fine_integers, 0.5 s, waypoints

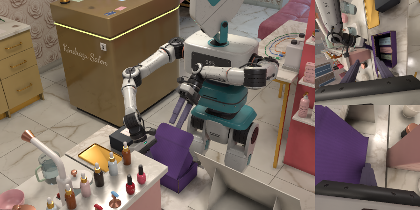R 595 -25 67, 4 44 -90, 100 -8 0, 0. L 450 -5 251, 75 -6 -66, -66 5 -75, 61. Base. Camera 1632 739 1233, -69 -49 -53, -56 83 -4
59481,-2521,6707,-20527,-19001,-4773,0,44958,-477,25101,-16616,17940,-8063,6145,0,0,0

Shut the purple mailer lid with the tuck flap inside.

59419,-2504,6631,-20497,-18988,-4709,29,43983,-332,21774,-16734,18088,-7955,6164,9,-3,3
